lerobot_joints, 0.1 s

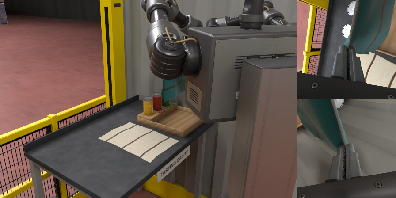R joints 106 11 -119 77 -42 -13 -147, 755 -79 1153, 66 18 -73, 58 49 64, 3. L joints 116 -4 -123 98 -73 -16 136, 621 79 1153, 64 22 -74, -58 -49 -65, 2. Torso joints 861. Base. Camera -732 515 1537, 91 -22 -36, -23 -97 0
{"right_j1.pos": 106.3, "right_j2.pos": 11.4, "right_j3.pos": -118.8, "right_j4.pos": 76.5, "right_j5.pos": -42.1, "right_j6.pos": -12.7, "right_j7.pos": -146.7, "right_grip.pos": 3, "left_j1.pos": 116.3, "left_j2.pos": -4.4, "left_j3.pos": -123.3, "left_j4.pos": 97.9, "left_j5.pos": -73.0, "left_j6.pos": -15.6, "left_j7.pos": 135.8, "left_grip.pos": 2, "t1.pos": 860.6, "forward.pos": 0.0, "left.pos": 0.0, "turn_left.pos": 0.0}

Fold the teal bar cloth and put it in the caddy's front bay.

{"right_j1.pos": 106.3, "right_j2.pos": 11.4, "right_j3.pos": -118.8, "right_j4.pos": 76.6, "right_j5.pos": -42.1, "right_j6.pos": -12.8, "right_j7.pos": -146.7, "right_grip.pos": 5, "left_j1.pos": 116.4, "left_j2.pos": -4.4, "left_j3.pos": -123.3, "left_j4.pos": 98.0, "left_j5.pos": -73.0, "left_j6.pos": -15.6, "left_j7.pos": 135.8, "left_grip.pos": 0, "t1.pos": 860.6, "forward.pos": -0.1, "left.pos": 0.0, "turn_left.pos": 0.0}
